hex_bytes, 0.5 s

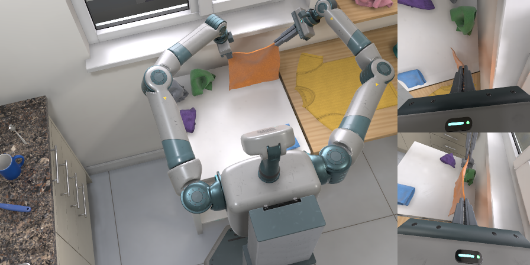R 228 1473 1350, -69 72 0, -22 -21 95, 4. L 13 1483 1301, 19 95 25, -21 -21 95, 3. Base. Camera 2536, -7 85 52, 100 8 0

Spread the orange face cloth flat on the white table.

6377DD9EC7DF7F67F6F788AD7D0A847497EE826F8F800800800
